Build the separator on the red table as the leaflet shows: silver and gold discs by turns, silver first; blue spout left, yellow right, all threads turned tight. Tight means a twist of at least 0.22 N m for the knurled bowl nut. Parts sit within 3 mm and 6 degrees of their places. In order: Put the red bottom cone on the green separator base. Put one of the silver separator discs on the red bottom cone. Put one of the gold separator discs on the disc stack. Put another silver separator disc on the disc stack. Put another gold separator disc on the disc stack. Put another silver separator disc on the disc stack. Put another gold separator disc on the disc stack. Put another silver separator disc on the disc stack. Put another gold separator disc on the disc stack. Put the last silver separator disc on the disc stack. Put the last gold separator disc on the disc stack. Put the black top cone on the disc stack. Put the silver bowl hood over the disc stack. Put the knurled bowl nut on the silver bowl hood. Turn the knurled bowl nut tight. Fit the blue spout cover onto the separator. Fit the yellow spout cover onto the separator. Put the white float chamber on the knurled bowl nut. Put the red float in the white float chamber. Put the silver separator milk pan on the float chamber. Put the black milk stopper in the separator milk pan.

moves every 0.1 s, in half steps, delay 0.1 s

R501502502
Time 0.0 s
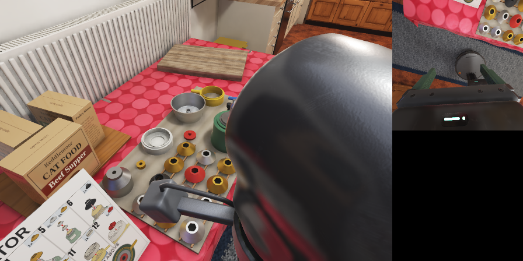C544 R515577265500600500515500599110e601493287

B501496500
B505486500
B510472500
B514459501
B517450501
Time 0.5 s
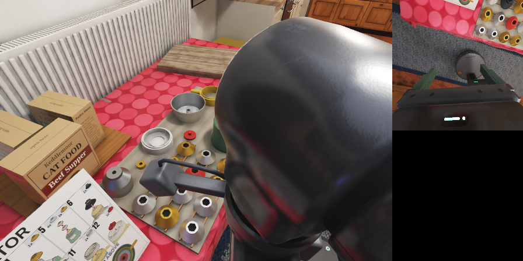C544 R514578273500600500515500599110e600493293

B518445501
B518445501
B517449501
B515456500
B511467500
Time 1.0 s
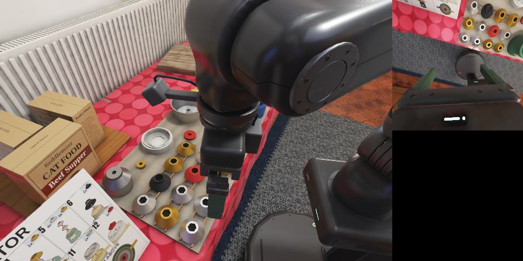C544 R508578303500600500515500599110e595493322

B506481500
hold
hold
hold
hold
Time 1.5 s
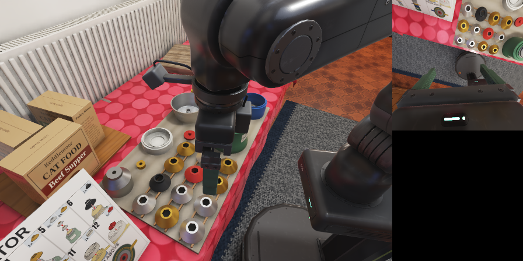C544 R507578310500600500515500599110e593493332

hold
hold
hold
R500510513500498500500
R496522527500494500500
R492540547500488500500
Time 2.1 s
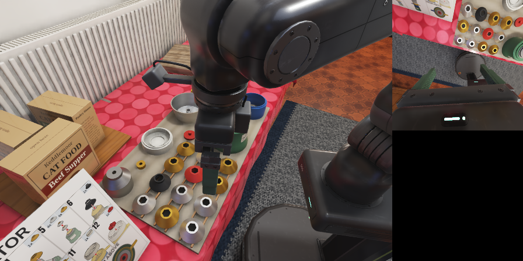C544 R507578311500600500515500599110e593493332

R489554566500482500500
R486562575500480500500
R486564578500478500500
R486564578501476502500
R486566578501474502478
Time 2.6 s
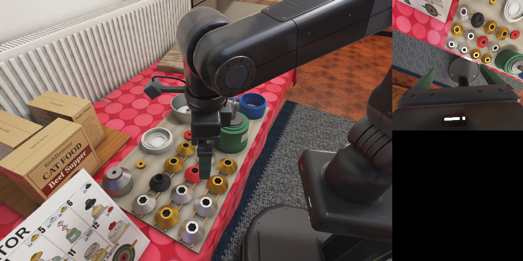C544 R504592328501600500498500600110e586494334

R487566580500474500500
R487564580500476500500
R486564578501476502500
R486564578501476502500
R487564577501476502500
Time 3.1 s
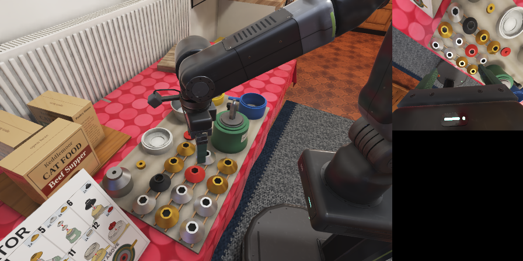C544 R499610349500600500475501597089e574499339

R486562575501478502500
R490556567501482502500
R491546556500486500500
R494532538500490500500
R498520522501494502500
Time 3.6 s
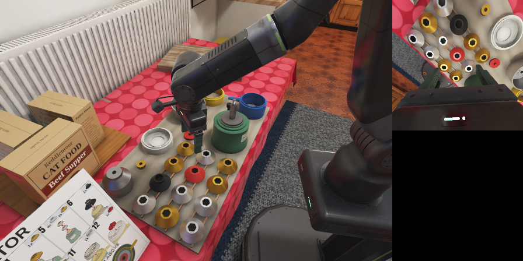C544 R495625368500600499457501590088e560505347

R500508510
hold
hold
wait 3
R503502497
hold
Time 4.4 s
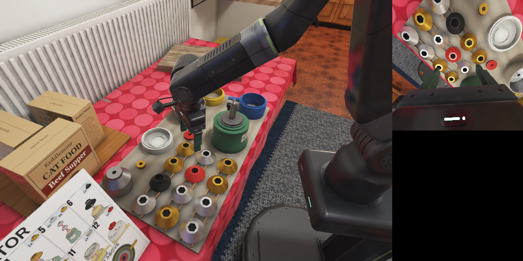C544 R495628371500600500454500589088e558506348

hold
hold
R505520496
R508544494
R510576490
R512598486
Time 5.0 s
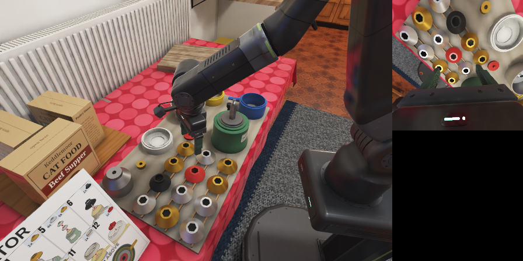C544 R496632370500600500454500589088e556508348

R513602484
R513590487
R509564492
R505540496500500500500
R503518497
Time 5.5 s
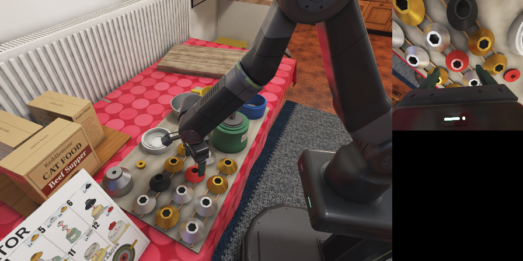C544 R498656367500600500454500589088e542519348

hold
R503500500
hold
hold
hold
R502516499
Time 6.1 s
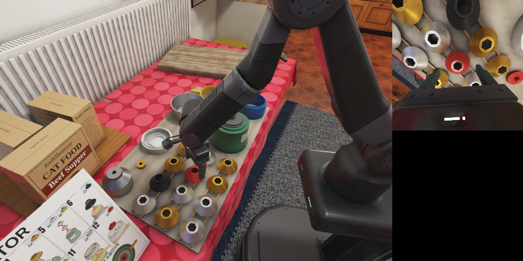C544 R498658367500600500454500589088e540520348

R502534499
R501544502
R501544502
R503534500
R502522499
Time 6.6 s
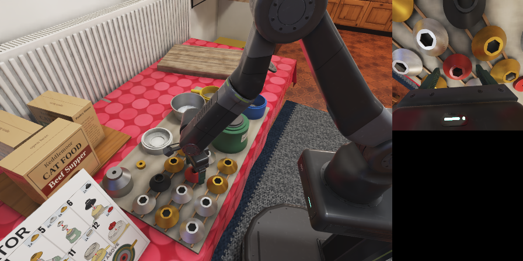C544 R498667367500600500454500589088e535526348

hold
hold
R500500500501500502479
hold
R502502499500500500500
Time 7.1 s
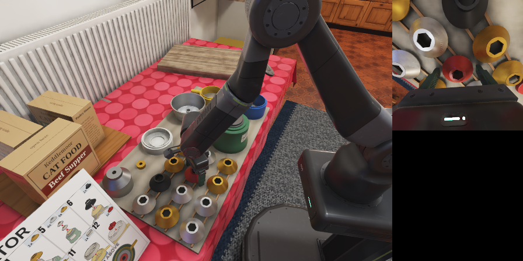C544 R498669367500600500454500589088e533528348

hold
hold
hold
hold
R503502500500500500490
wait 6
R500484500
R503464503
R514436514
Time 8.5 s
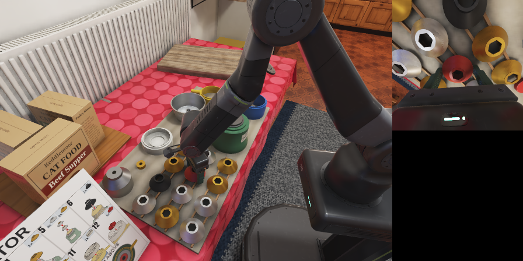C544 R498666367500600500454500589075e534527348

R525416528
R537408542
R541412551
R545418556
R548420559
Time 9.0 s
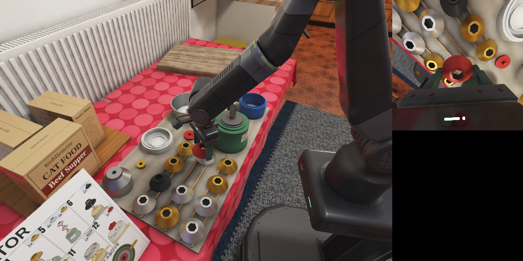C544 R506644377500600500454500589075e552511352

R549422561
R551426564
R553430565
R555432566
R558436569500498500500
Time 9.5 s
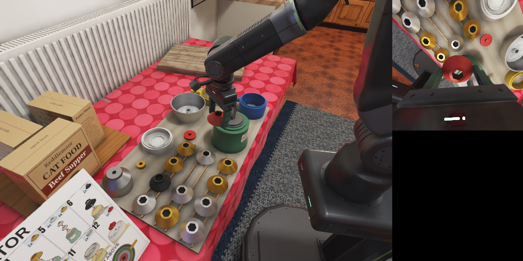C544 R520623395500600500454500589075e572500357

R556446570
R551466564
R543488553
R526510533
R511522514502500499500
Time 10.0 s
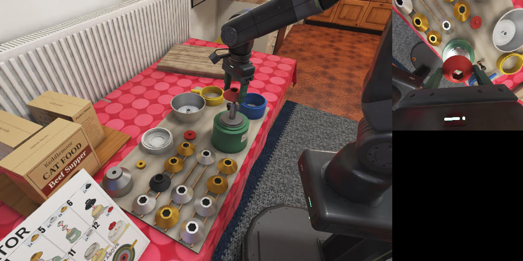C544 R533613411499600499454500589075e584496361

hold
hold
R500502497
hold
R502504499
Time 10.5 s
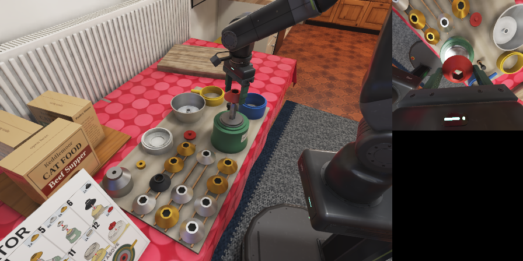C544 R534615412500600500454500589075e583497362

R502516496
R502532496
R502546496
R500554497
R500558497
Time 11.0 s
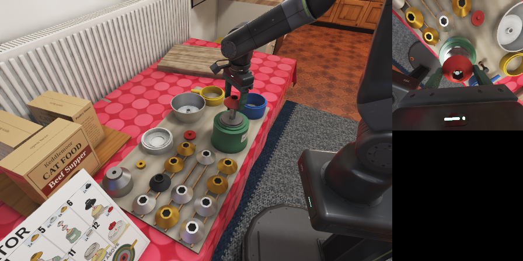C544 R534623412500600500454500589075e579499364

R502558499
R499554498
R499548498
R502534499
R502520499
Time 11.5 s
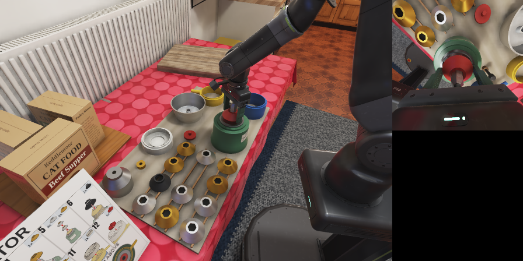C544 R534637412500600500454500589075e570504370

R502510499
hold
hold
hold
R502500499500500500513
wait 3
